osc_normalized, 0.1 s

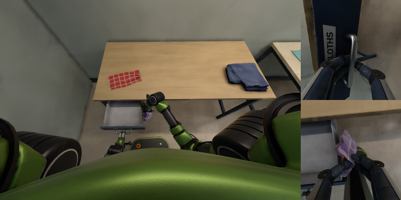R 385 -5 846, 3 -4 -100, -7 -100 4, 0, tips 0 -7 146, 12 9 147, -12 11 147. L 245 208 727, 83 -5 -56, -56 3 -83, 0, tips 0 7 144, 12 -1 144, -12 1 145. Base. Camera 92 -4 1661, 42 -3 -91, -8 -100 0

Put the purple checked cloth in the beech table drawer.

[0.007, 0.090, -0.030, -0.041, 0.006, 0.000, 1.00, 0.000, 0.000, 0.000, 0.000, 0.000, 0.000, 0.000, 0.000, 0.000, 0.000, 0.000, 0.000, 0.000, 0.000, 0.000, 1.00, 0.000, 0.000, 0.000, 0.000, 0.000, 0.000, 0.000, 0.000, 0.000, 0.000, 0.000, 0.000]
